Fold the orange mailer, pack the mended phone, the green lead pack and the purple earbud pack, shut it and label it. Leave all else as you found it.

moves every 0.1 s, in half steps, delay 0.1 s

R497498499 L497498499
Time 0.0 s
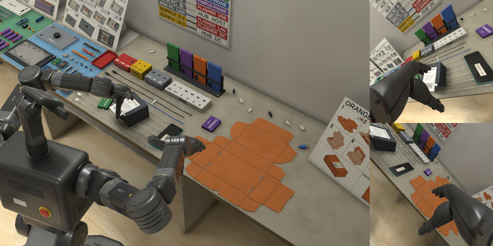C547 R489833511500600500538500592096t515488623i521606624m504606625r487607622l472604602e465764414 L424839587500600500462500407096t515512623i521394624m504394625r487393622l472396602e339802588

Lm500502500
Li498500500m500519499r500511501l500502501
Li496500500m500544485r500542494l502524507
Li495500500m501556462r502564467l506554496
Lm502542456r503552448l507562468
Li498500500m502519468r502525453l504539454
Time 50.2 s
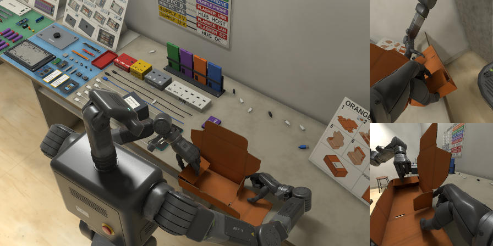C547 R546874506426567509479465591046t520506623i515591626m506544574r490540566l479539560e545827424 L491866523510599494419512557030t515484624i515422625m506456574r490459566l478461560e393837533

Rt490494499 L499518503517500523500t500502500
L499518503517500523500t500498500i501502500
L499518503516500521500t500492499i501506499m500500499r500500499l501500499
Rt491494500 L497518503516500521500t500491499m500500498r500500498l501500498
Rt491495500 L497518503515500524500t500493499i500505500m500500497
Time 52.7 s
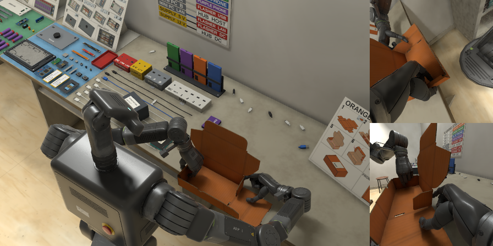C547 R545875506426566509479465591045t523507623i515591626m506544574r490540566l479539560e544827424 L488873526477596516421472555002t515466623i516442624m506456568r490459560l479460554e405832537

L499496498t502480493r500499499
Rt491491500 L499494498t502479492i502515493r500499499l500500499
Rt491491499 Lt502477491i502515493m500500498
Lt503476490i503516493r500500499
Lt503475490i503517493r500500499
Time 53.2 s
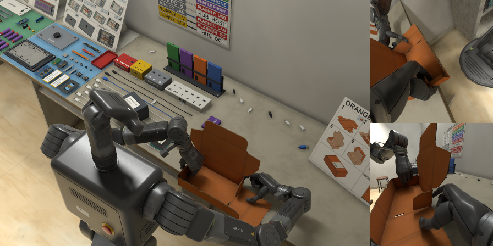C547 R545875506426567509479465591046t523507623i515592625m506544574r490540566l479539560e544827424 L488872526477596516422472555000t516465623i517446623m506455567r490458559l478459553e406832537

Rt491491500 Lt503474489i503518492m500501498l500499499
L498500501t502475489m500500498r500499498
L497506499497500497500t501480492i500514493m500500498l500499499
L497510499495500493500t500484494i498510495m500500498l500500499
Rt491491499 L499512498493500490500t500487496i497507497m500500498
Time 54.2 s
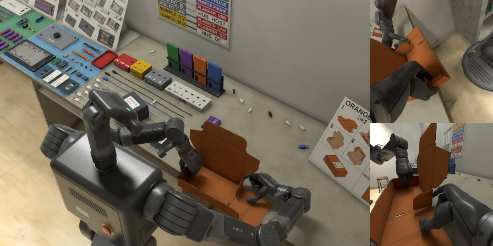C547 R545875506426567509479465591046t523507622i515592625m506544574r490540566l479539560e544827424 L488874525483598513420478556003t516468624i517446624m506454563r490457556l478459551e403834536

Rt493489499 Li500499500
Lt500490497
Rt493488499 Lt500491497
Rt492488499 L496506502t500496499
Rt493487499 L496504502t500501500m500500501
Rt494488499 L496502502i500499500
Rt493486499 L496498502t500501500i500498500
L496484502494500492500t500502500i500497500
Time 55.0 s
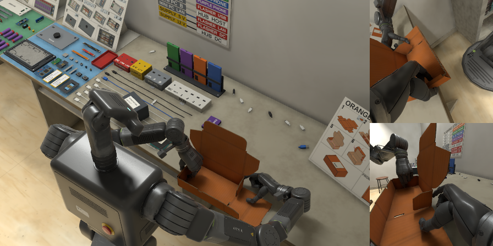C547 R545875506426566509480464591048t523505621i515592625m506544574r490540566l479539560e544827424 L488874525483598513420478556005t517470624i517445624m506453563r490457556l478459551e403834536

Rt493487499 L495466502488500483500t500504500i499495500
Rt493487499 L494448507483500477500t499510500i499488501m500502504r500501502l501501504
Rt492486499 L494438511482500475500t499512500i499485502m500504506r500502506l500501503
Rt490487499 L491436519482500475500t499508500m500502505r500502504l501502506
Rt491488499 L482444528485500480500t499503500i499493501m500502505r500503504
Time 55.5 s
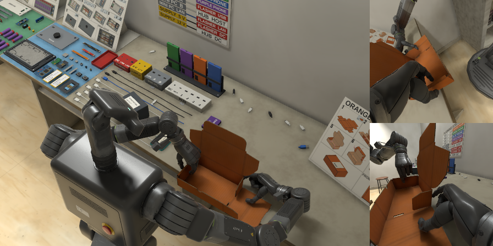C547 R545875506426566509480464591049t525504622i515592625m506544574r490540566l479539560e544827424 L488866526496600503418495558019t516479624i516433625m506455567r490458558l478460554e397833537

Rt491487499 L477462532489500485500t500499500m500500505r500502503l500500503
Rt490487498 L478484529493498488500r500501503l500500502
Rt490488498 L487502519t500499500i500499500m500500502r500500502
L492512508497500499500m500500501r500500502
Rt490488499 L500518500l501500501
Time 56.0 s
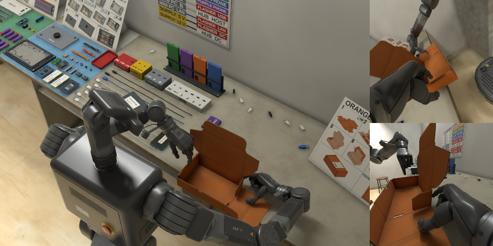C547 R545875506426566509480465591050t525503621i515592625m506544574r490540566l479539560e544827424 L484858532509599495418510557025t515481624i515426626m506456574r490461564l478461558e389832538

Rt489488499 L501524497r500499501
L501528497r500499501
Rt487489499 L499528498
L498524501
Li500504499
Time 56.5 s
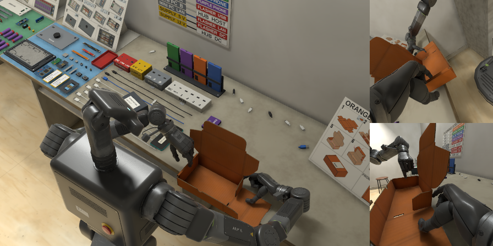C547 R545875506426566509480464591049t525504621i515592625m506544574r490540566l479539560e544827424 L484864532509599494419511557026t515481624i515423626m506457574r490460565l479461559e389834537

Rt486489498
Rt485489498 Li500505499
Rt486488498 Li501506500
Rt484488498
Li501507500
Rt483489498 L500498500
Rt484489498 L507490495500502500500i500508499
Rt482489498 L510478493
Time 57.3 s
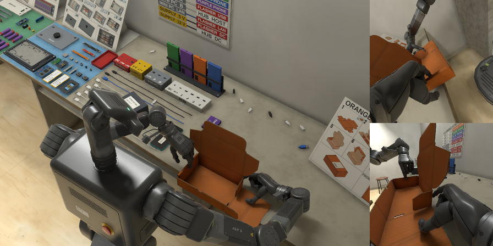C547 R544875506426566509480465591049t524504621i515592625m506544574r490540566l479539560e544827424 L484865532509599494418511557026t515481624i515423626m506457574r490460566l479461559e389834536

Rt484490498 L508464499i501507499
Rt482490498 L501458506i501505499
Rt483490498 L489470514
Rt482490498 L482488514i500498500
L487504510i499495501
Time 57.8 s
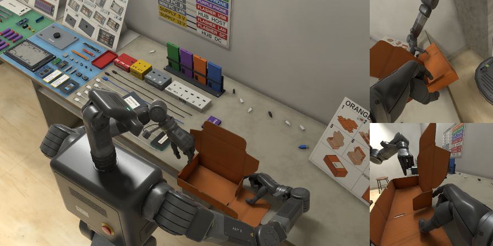C547 R544875506426566509480465591049t523504621i515592625m506544574r490540566l479539560e544827424 L485858533509599494419510558022t515481624i516431625m506457574r490460566l479461559e390832538

Rt481490498 L495516504
L502524499
Rt480490498 L502526499
Rt481490498 L502528499
Rt480491498 L498534501
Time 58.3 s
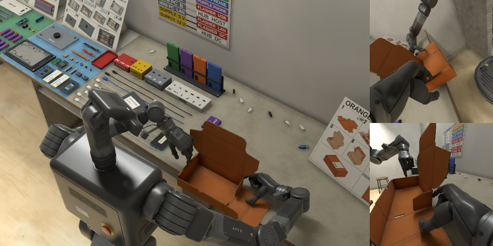C547 R544875506426566509480465591049t522504621i515592625m506544574r490540566l479539560e544827424 L484861534509599494419511558024t515481624i515427625m506457574r490460566l479461559e388832538

L499534503
Li500497501
Rt481490497i500499500
hold
Li500497502
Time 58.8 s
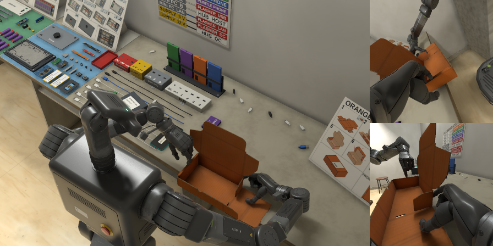C547 R544875506426566509480465591049t521504621i515592625m506544574r490540566l479539560e544827424 L484862534512599492420514558024t515481624i515427624m506457574r490460566l479461559e388833537

Rt480490498 Li499496502
Rt481490498i500499501
L498530501
Rt480491497
R506506499t490501502i500494500 L500512500t500505500i499490501
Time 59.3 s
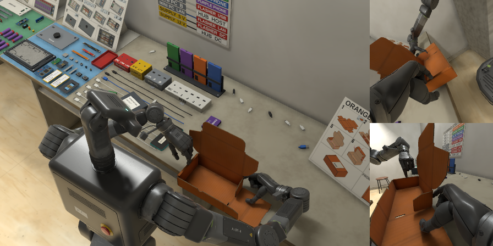C547 R544875506426566509480465591049t521504622i515592626m506544574r490540566l479539560e544827424 L484862534512599492420514558024t515481624i515427625m506457574r490460566l479461559e388833537

R510488502t493508503i500491500 L504480498i499489501
R521472502500496491500t494509502i500503499 L523462483509500505500i500488501e529494507
R532464493496488480500 L549462463516500502500i500498500
R531462476492484473500t500499501i500495500l500500499 L563486444522500499500i501504499
R516462462489482470500t501512499i501476498m500500498r500500498l500500498 L566502442523498498500
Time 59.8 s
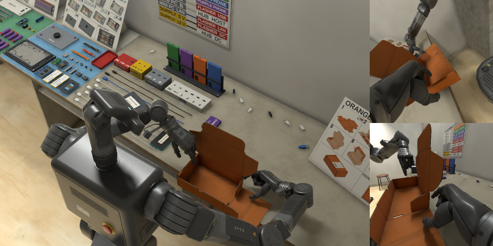C547 R548871506429571505475468591040t515512624i515591625m506544574r490540566l479539560e547824423 L488857531509600497419509558034t515485624i515415626m506457574r490460566l479461559e393833538

R497460449489484470500t500502500i500495500m500500501r500500501l500501500 L563520450522498495500
R482456440489484470500i500499500m500500501r500500501 L558544463521498493500
R461460432489482474500t500496500i500505500l500500501e523456422 L540568478516500493500
R437462432490476476500i500499500 L523584488510500493500
R423470425491476480500 L507580497505500496500
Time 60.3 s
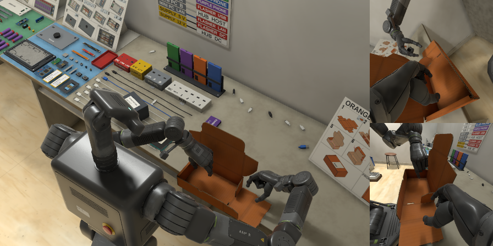C547 R548862492450586489456485589032t515515624i515581625m506544574r490540566l479539560e553815409 L504865521512598515419501558032t515486624i515420625m506457574r490460566l479461559e405836532

R423478418495480485500 L499558503503500497500
R433496407494484487500 L496538502
R450516402495484489500 L497530499
R469540420496488491500 L496532500
R487560455 L495532504
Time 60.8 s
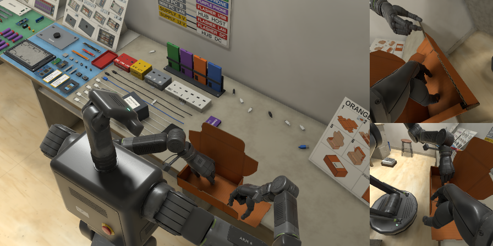C547 R532859470466591477440498580033t515514624i515580625m506544574r490540566l479539560e554804390 L505876520515597518419502558034t514487624i515420625m506457574r490460566l479461559e404839528

R499564494498498501500 Lt502496500i500503500
R505550522 Lt503491500i501507500m500500497r500499498l500500498
R517524538501494497500 Lt503490500i501508500r500500497
R536500547507488490500 Lm500500497l501500497
R543486558511484486500 Lt503490500i501507500m500500497r500500497
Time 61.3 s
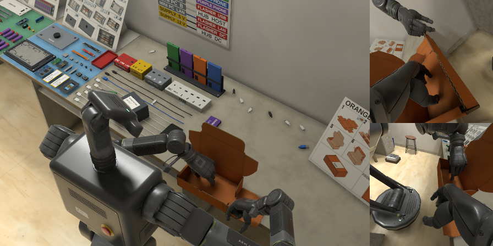C547 R531871467469592475437500578032t515514624i515580625m506544574r490540566l479539560e552808390 L506876519515597519419502558035t513489624i515422625m506456572r490460564l479461558e404839528

R535486570513488485500 Lt503491500i501505499m500500497r500500497l500500498
R511492574513494485500e506514548 Lt503492500m500500497l500500498
R487494575513496485500 Lt503493500i501503500m500500497r499499498
R464496566513496485500 Lt502495500i500501500m500500499r499499500l500499499
R442498552512496488500 Li500500501m500500501l500499500
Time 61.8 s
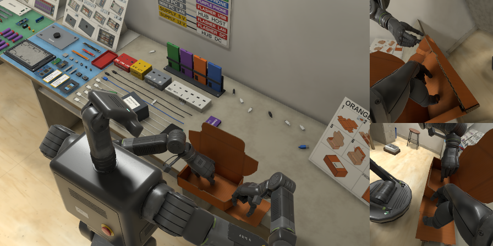C547 R537869483482597483430500572032t515514624i515579625m506544574r490540566l479539560e553813402 L506876520515597519419501558034t513489624i515423625m506456568r490460560l479461555e404839528

R429500527512496488500 Lm500500503r500500502l500500501
R423502503514496487500 Lt502496501i500499501m500500503r500500502l500501502
R436502493510496489500 Lr500500502
R465500496507498495500 Lm500500502r500500502l501500502
R507496506498500501500i500501500 Lr500500502
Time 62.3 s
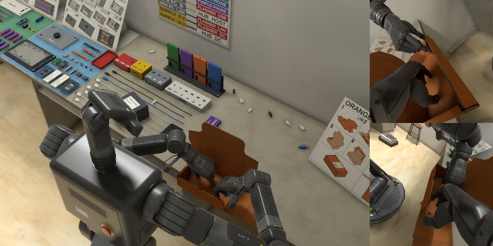C547 R521869489493600493428500569032t515514624i515579625m506544574r490540566l479539560e552816402 L505876520515597519419502558033t513488624i515424625m506456570r490459562l478461556e404839528

R541492513492502508500 Li501498500m500500502
R561470515498504510500i501501500 Ll500500501
R563438505511504510500 Lr500500501
R556436478526504508500
R544466446535506511500i500499500
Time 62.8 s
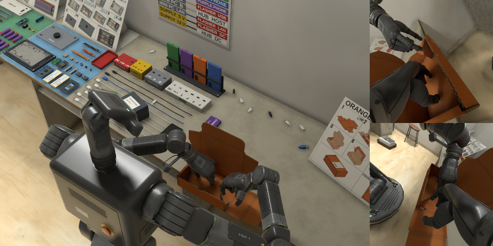C547 R530863490489599495429495571033t515514624i515580625m506544574r490540566l479539560e553813402 L505876520515597519419501558033t513488624i515423625m506457572r490459564l479460558e404839528

R538498422538508512500
R535510415538508512500 Lm500500501
R540518423540508511500
R552532440540508511500e475476443
R562546453538508512500e465528465
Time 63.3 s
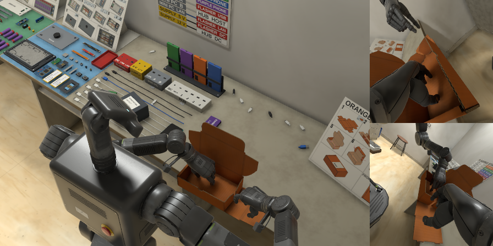C547 R539860474481594528435467568032t515514624i515579625m506544574r490540566l479539560e550798377 L505876520515597519419501558033t513488624i515423625m506457573r490459565l479460558e404839528

R568552457540508511500e448574477
R564554457540508511500e435604491
R563558455540508511500e434616514
R550574465533506511500e445610544
R532598479527506508500
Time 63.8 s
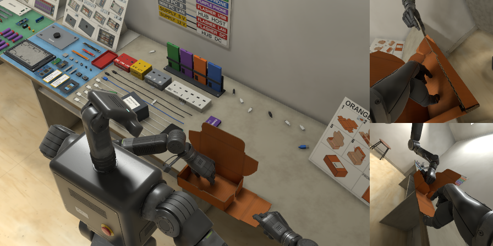C547 R555871463476577559444439556032t515514624i515579625m506544574r490540566l479539560e537815373 L505876520515597519419501558033t513488624i515423625m506457573r490459565l479460558e404839528

R514590496518504505500
R501556502508500503500
R500516504
hold
hold
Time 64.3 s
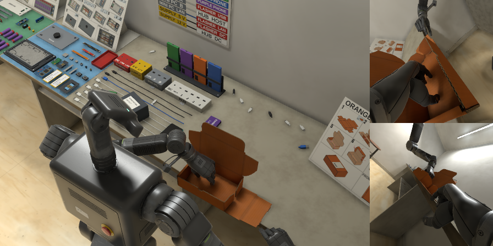C547 R559886460474566571448429547032t515514624i515579625m506544574r490540566l479539560e532830385 L505876520515597519419501558033t513488624i515423625m506457573r490459565l479460558e404839528

hold
hold
R502502504
R502502505
hold
hold
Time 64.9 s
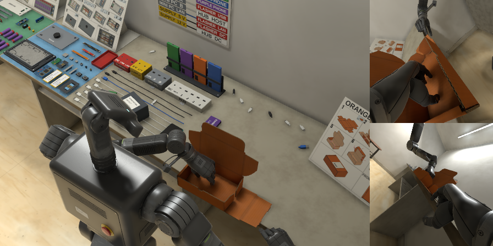C547 R559886460474566570448429547032t515514624i515579625m506544574r490540566l479539560e533830386 L505876520515597519419501558033t513488624i515423625m506457573r490459565l479460558e404839528

hold
R496514517
R491526530
R484522538
R480504533
R481476530
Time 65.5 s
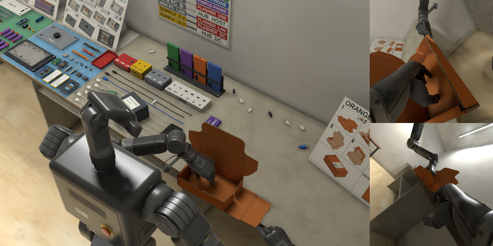C547 R557889464475566571447429547032t515514624i515579625m506544574r490540564l478539558e532832389 L505876520515597519419501558033t513488624i515423625m506457573r490459565l479460558e404839528

R485442526497496503500i500503500e505476461
R483418527492492501500i500509501e517458453
R477412528485486500500i499512501e528450459
R473414534478480499500i499512500e539448479
R472422541473476499500e548450499
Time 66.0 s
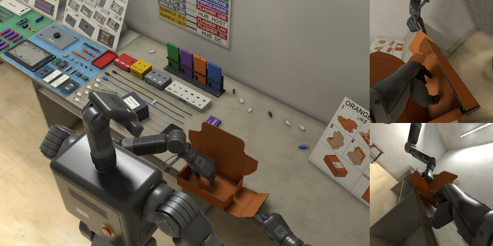C547 R554873469470570565445432548032t515514624i515578626m506544574r490540566l479539560e534826381 L506876520515597519418501558034t512489624i515424625m506457573r490459565l479460558e404839528

R473426547472476497500i500505500e548452514
R469434553472480495500e546460526
R463440560473480492500i500501500
R456450563472482491500i500499500
R450460566474484490500
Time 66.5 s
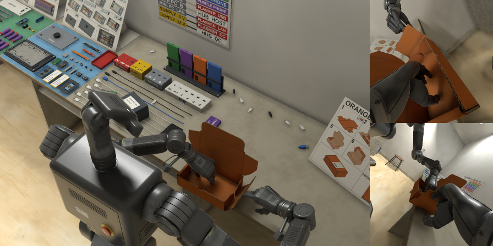C547 R545857480463584540433447551034t515514624i515583625m506544574r490540566l479539560e545816385 L505876520515597519418501558034t512489624i515424625m506457573r490459565l479460558e404839528

R445470564476486491500i500499500
R445484555484492494500i500499500
R452498545491498495500
R459514536496500495500
R462522532495500493500
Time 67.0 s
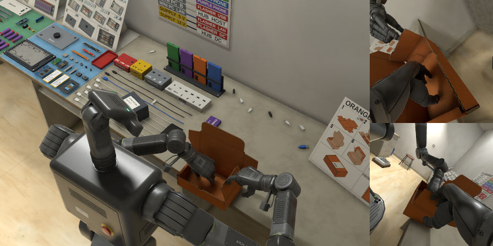C547 R532853492467591523425460553032t515514624i515579625m506544574r490540566l479539560e550817397 L505876520515597519418501558034t512489624i515424625m506457573r490459565l479460558e404839528

R466532528493500488500i500501500
R469538524488500483500i499502500
R479542518484500479500
R488542512483500477500e507496521
R495528509488500483500i500502500
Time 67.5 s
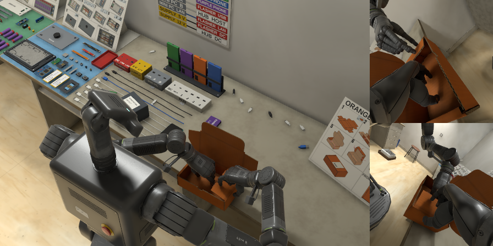C547 R526862497479597514421475556032t515514624i515579625m506544574r490540566l479539560e549820404 L505876520515597519418501558034t512489624i515424625m506457573r490459565l479460558e404839528

hold
hold
R501502502
hold
R502506504498500495500t500505500i500495500
R502512504492500486500
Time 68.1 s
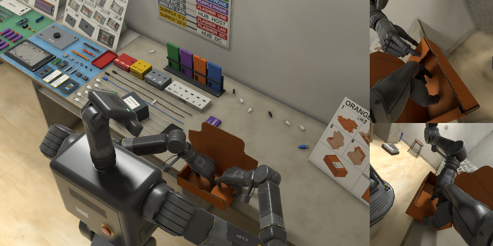C547 R525864498484598511420481556033t515514624i515580625m506544574r490540566l479539560e550819406 L505876520515597519418501558034t512489624i515424625m506457573r490459565l479460558e404839528

R502516505487500480500t500505500
R501516506484500479500t500504500i500495500
R501518506483500477500t500504500
R502520505483500477500t500499500i500495500
R503520507483500477500t500504499i501495499
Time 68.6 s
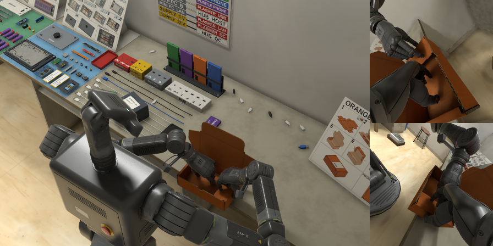C547 R526868498499600501418499557025t515520624i515576625m506544574r490540566l479539560e551819410 L505876520515597519418501558034t512489624i515424625m506457573r490459565l479460558e404839528

R503520507484500479500t500505499i501494499m500500498r500500498l500500499
R502520505483500477500t500507499i500494499m500500497l500501498
R502522505483500477500r500500497
R502516505487500481500t500505500i500497500m500500498l500500498
R503508503i500497500
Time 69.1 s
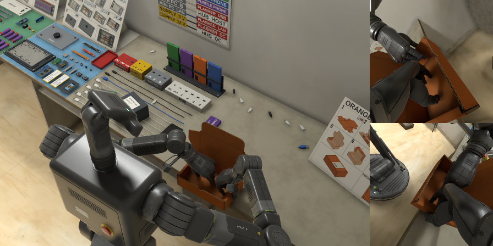C547 R527872498518597487420523556016t515525624i515568624m506544572r490540564l478540558e551819418 L505876520515597519418501558034t512489624i515424625m506457573r490459565l479460558e404839528

R504502500t500506499i500496500
R505502498t500507499i500494500m500500499r500501499l501500499
R506502499t500508499i501492499
R506500499t500508498i501491498m500500499r499501499
R506500499t501509498i502488497m500500499r499500499l500501499
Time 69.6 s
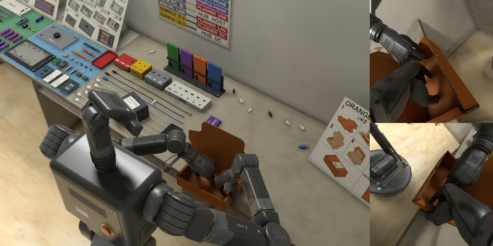C547 R528873497522596485421527555011t515529624i515567625m506544570r491541562l479539556e551819419 L505876520515597519418501558034t512489624i515424625m506457573r490459565l479460558e404839528

R506500499t501510497i502486496
R508500499t501510497i502485496m500500499r500500499
R508500499t501511497i502484495m500500499r500501499l500500499
R508500499t501512497i502482495m500500498
Ri503481494r500500499
